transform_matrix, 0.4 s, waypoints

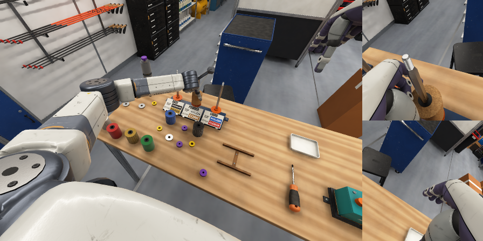R 610 -134 455, 0 0 -100, 100 0 0, 96, tips 15 -12 123, 21 106 124, 4 106 125, -13 107 122, -28 104 102. L 712 218 125, 29 -29 -91, -71 -71 0, 48, tips 15 -2 124, 15 -87 126, 6 -44 66, -10 -41 57, -22 -41 53. Base. Head 25 51. Camera 119 33 645, 57 27 -78, 43 -90 0
right matrix: 0.001 1.000 0.000 0.610 1.000 -0.001 0.000 -0.134 0.000 0.000 -1.000 0.455; gripper: 0.096; thumb: 0.015 -0.012 0.123; index: 0.021 0.106 0.124; middle: 0.004 0.106 0.125; ring: -0.013 0.107 0.122; little: -0.028 0.104 0.102
left matrix: 0.645 -0.706 0.293 0.712 -0.645 -0.708 -0.288 0.218 0.410 -0.003 -0.912 0.125; gripper: 0.048; thumb: 0.015 -0.002 0.124; index: 0.015 -0.087 0.126; middle: 0.006 -0.044 0.066; ring: -0.010 -0.041 0.057; little: -0.022 -0.041 0.053
base: 0.000 0.000 0.000
head: 0.441 0.888

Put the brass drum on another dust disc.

left matrix: 0.645 -0.706 0.293 0.711 -0.645 -0.708 -0.287 0.219 0.410 -0.003 -0.912 0.126; gripper: 0.049; thumb: 0.015 -0.003 0.124; index: 0.015 -0.090 0.125; middle: 0.006 -0.043 0.074; ring: -0.010 -0.041 0.062; little: -0.021 -0.039 0.059
